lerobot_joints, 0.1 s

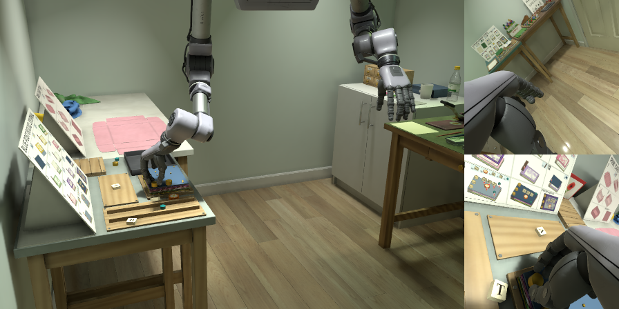R joints -22 4 88 -27 -88 129, 176 -395 48, -1 1 -100, -54 -84 0, 18, tips 15 30 124, 22 63 125, 5 63 124, -12 43 56, -28 40 51. L joints -55 26 143 -1 -51 26, 217 314 266, 0 0 -100, -100 0 0, 96, tips 15 12 123, 26 -105 124, 5 -106 125, -16 -106 122, -40 -102 103. Torso joints 784. Base. Camera 1489 -252 595, -94 7 -33, 8 100 0
{"right_j1.pos": -22.0, "right_j2.pos": 3.5, "right_j3.pos": 87.5, "right_j4.pos": -26.6, "right_j5.pos": -88.1, "right_j6.pos": 129.4, "right_grip.pos": 19, "right_thumb_x.pos": 14.7, "right_thumb_y.pos": 29.9, "right_thumb_z.pos": 123.7, "right_index_x.pos": 21.9, "right_index_y.pos": 63.4, "right_index_z.pos": 125.1, "right_middle_x.pos": 5.0, "right_middle_y.pos": 63.2, "right_middle_z.pos": 124.4, "right_ring_x.pos": -11.8, "right_ring_y.pos": 43.0, "right_ring_z.pos": 55.8, "right_little_x.pos": -27.8, "right_little_y.pos": 40.2, "right_little_z.pos": 51.0, "left_j1.pos": -55.5, "left_j2.pos": 25.5, "left_j3.pos": 143.2, "left_j4.pos": -1.4, "left_j5.pos": -51.0, "left_j6.pos": 26.4, "left_grip.pos": 100, "left_thumb_x.pos": 15.0, "left_thumb_y.pos": 12.0, "left_thumb_z.pos": 123.1, "left_index_x.pos": 25.9, "left_index_y.pos": -105.4, "left_index_z.pos": 124.4, "left_middle_x.pos": 5.0, "left_middle_y.pos": -106.2, "left_middle_z.pos": 125.3, "left_ring_x.pos": -16.1, "left_ring_y.pos": -106.3, "left_ring_z.pos": 121.7, "left_little_x.pos": -39.7, "left_little_y.pos": -102.0, "left_little_z.pos": 103.2, "t1.pos": 784.1, "forward.pos": 0.0, "left.pos": 0.0, "turn_left.pos": 0.0}

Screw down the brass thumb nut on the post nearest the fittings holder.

{"right_j1.pos": -30.0, "right_j2.pos": 2.7, "right_j3.pos": 90.4, "right_j4.pos": -37.6, "right_j5.pos": -68.7, "right_j6.pos": 111.0, "right_grip.pos": 22, "right_thumb_x.pos": 14.5, "right_thumb_y.pos": 29.5, "right_thumb_z.pos": 123.7, "right_index_x.pos": 21.8, "right_index_y.pos": 64.5, "right_index_z.pos": 125.1, "right_middle_x.pos": 5.0, "right_middle_y.pos": 64.4, "right_middle_z.pos": 124.4, "right_ring_x.pos": -11.8, "right_ring_y.pos": 42.0, "right_ring_z.pos": 58.8, "right_little_x.pos": -27.8, "right_little_y.pos": 39.3, "right_little_z.pos": 54.0, "left_j1.pos": -55.5, "left_j2.pos": 25.5, "left_j3.pos": 143.2, "left_j4.pos": -1.4, "left_j5.pos": -50.9, "left_j6.pos": 26.3, "left_grip.pos": 100, "left_thumb_x.pos": 15.0, "left_thumb_y.pos": 11.9, "left_thumb_z.pos": 123.1, "left_index_x.pos": 25.9, "left_index_y.pos": -105.4, "left_index_z.pos": 124.4, "left_middle_x.pos": 5.0, "left_middle_y.pos": -106.2, "left_middle_z.pos": 125.3, "left_ring_x.pos": -16.1, "left_ring_y.pos": -106.3, "left_ring_z.pos": 121.7, "left_little_x.pos": -39.7, "left_little_y.pos": -102.0, "left_little_z.pos": 103.2, "t1.pos": 784.1, "forward.pos": 0.2, "left.pos": 0.0, "turn_left.pos": 0.0}
